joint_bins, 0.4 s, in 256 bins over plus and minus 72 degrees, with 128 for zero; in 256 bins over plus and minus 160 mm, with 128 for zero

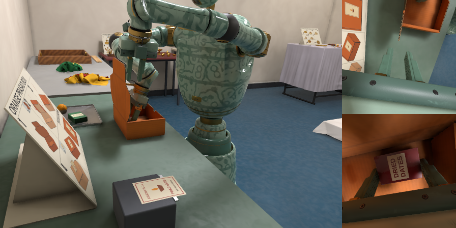R joints 97 18 -109 99 -148 94 84, 527 -78 22, 34 -16 -93, -40 -91 1, 79. L joints 114 9 -95 37 -106 114 -126, 658 107 252, -3 -23 -97, -89 45 -8, 24. Torso joints 249. Base. Camera 1199 737 428, -71 -62 -34, -67 74 4

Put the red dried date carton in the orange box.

128 128 128 128 128 128 129 219 128 128 128 128 128 128 128 56 128 128 128 128
